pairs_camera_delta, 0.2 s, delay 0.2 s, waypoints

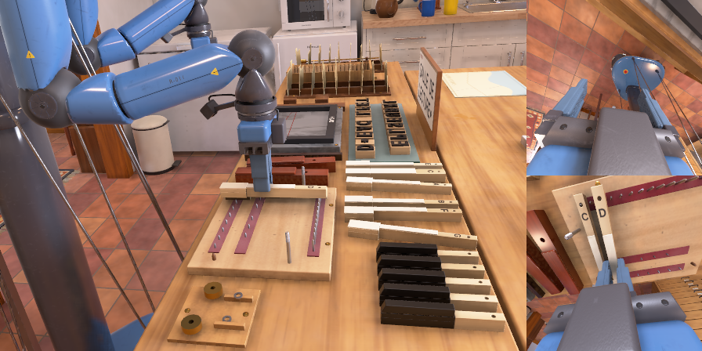R 0 11 793, 8 90 43, -18 44 -88, 14. L -161 -264 1244, 9 90 43, 17 41 -90, 94. Base. Camera 1294, -9 -90 -43

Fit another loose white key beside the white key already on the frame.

R: position x=+1 y=+14 z=+7 rotation rx=+0.1 ry=-0.8 rz=-0.3 grip=-5 | L: position x=+1 y=+1 z=+0 rotation rx=+0.1 ry=-0.2 rz=+0.0 | base forward=+0 left=+0 turn_left=+0.0
